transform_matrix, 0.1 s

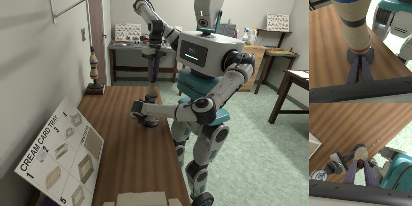R 325 -79 290, 0 0 -100, -98 -20 0, 24. L 357 -50 29, -48 -47 -74, -69 72 0, 11. Base. Camera 821 744 667, -47 -74 -48, -86 50 7
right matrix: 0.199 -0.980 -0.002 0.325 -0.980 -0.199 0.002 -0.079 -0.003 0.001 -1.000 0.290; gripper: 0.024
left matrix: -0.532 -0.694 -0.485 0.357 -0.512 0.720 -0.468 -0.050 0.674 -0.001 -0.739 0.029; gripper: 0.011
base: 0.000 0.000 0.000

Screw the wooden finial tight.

right matrix: 0.116 -0.993 -0.002 0.324 -0.993 -0.116 0.003 -0.077 -0.003 0.002 -1.000 0.289; gripper: 0.000
left matrix: -0.536 -0.695 -0.479 0.357 -0.516 0.719 -0.466 -0.049 0.669 -0.003 -0.744 0.024; gripper: 0.010
